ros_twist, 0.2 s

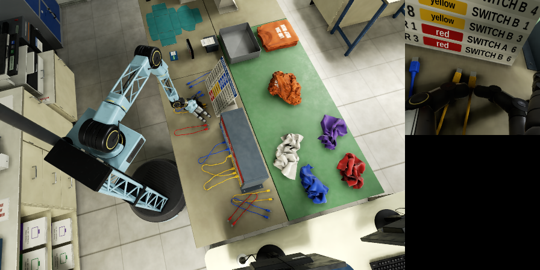R 711 -148 25, 47 -54 -70, -65 -75 14, 6, tips 0 -17 159, 30 118 163, 0 12 160, -30 117 163. Camera -26 -639 1659, 30 22 -93, 48 -88 -5

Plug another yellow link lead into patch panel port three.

twist: {linear: {x: -0.044, y: 0.041, z: 0.113}, angular: {x: 0.00, y: 0.00, z: 0.00}}
gripper: {position: 0.000}
thumb: {thumb_x: 0.000, thumb_y: -0.020, thumb_z: 0.015}
index: {index_x: 0.000, index_y: -0.026, index_z: 0.022}
middle: {middle_x: 0.000, middle_y: 0.033, middle_z: 0.029}
ring: {ring_x: 0.000, ring_y: -0.024, ring_z: 0.019}
